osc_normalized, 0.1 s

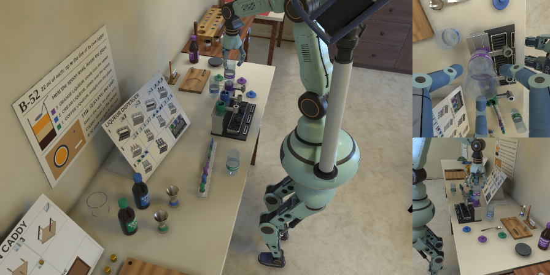R 382 -219 261, -1 1 -100, -74 67 1, 63, tips 0 -40 147, 34 20 147, -34 19 147. Base. Camera 112 1165 1094, 20 -71 -68, -96 -27 0

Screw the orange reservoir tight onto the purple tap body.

[0.000, 0.000, 0.000, 0.000, 0.000, 0.000, 0.27, 0.000, 0.000, 0.000, 0.000, 0.000, 0.000, 0.000, 0.000, 0.000, 0.000, 0.000, 0.000]
